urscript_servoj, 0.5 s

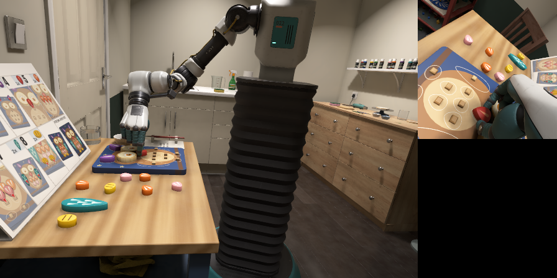R joints -2 39 99 48 -59 -15, 436 -396 37, 0 0 -100, 95 32 0, 10, tips 15 30 124, 15 65 125, 7 45 63, -10 42 56, -22 42 51. Torso joints 454. Base. Camera 1106 -68 305, -94 -17 -28, -20 98 9
servoj([-0.0346, 0.6864, 1.7292, 0.8455, -1.0306, -0.2648])
rq_move(229)
set_thumb([0.015, 0.030, 0.124])
set_index([0.015, 0.065, 0.125])
set_middle([0.007, 0.045, 0.063])
set_ring([-0.010, 0.042, 0.056])
set_little([-0.022, 0.042, 0.051])
set_torso([0.454])
set_base([0.000, 0.000, 0.0000])

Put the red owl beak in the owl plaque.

servoj([-0.0339, 0.6816, 1.7227, 0.8439, -1.0278, -0.2709])
rq_move(255)
set_thumb([0.015, 0.034, 0.123])
set_index([0.016, 0.061, 0.124])
set_ring([-0.011, 0.042, 0.056])
set_base([0.000, 0.000, -0.0003])
